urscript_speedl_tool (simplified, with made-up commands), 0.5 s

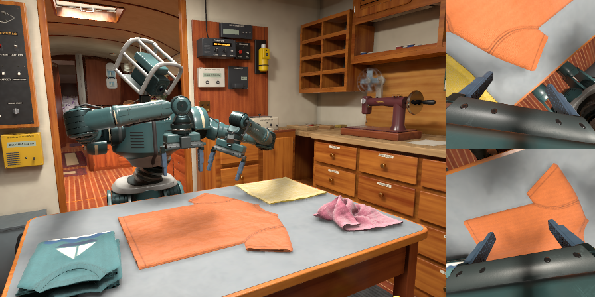R -136 229 988, 0 100 0, 91 0 43, 110. L -6 279 1143, -31 95 -10, -89 -24 39, 110. Base. Camera 1165, 0 16 99, 100 2 0

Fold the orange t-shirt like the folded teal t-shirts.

right: speedl(in_tool([0.000, 0.000, 0.000, 0.00, 0.00, 0.00]), a=5)
right: rq_move(0)
left: speedl(in_tool([0.063, 0.065, 0.033, 0.04, -0.16, 0.67]), a=5)
left: rq_move(0)
set_base([0.000, 0.000, 0.000])
